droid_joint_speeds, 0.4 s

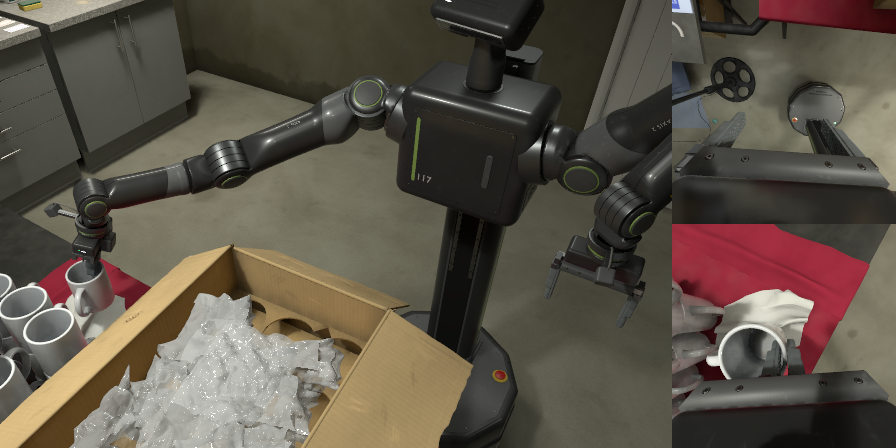R joints 53 48 29 24 -80 31, 620 -663 140, 14 -24 -96, -87 -50 -1, 9. L joints -11 147 142 124 -41 38, 311 318 305, 0 0 -100, 0 -100 0, 110. Torso joints 681. Camera 1073 294 1005, -65 -42 -63, -54 84 0

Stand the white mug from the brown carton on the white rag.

[0.01, 0.00, -0.02, -0.01, 0.01, -0.01, 1.00, 0.01, 0.00, 0.00, 0.01, -0.01, -0.01, 0.00, -0.092]
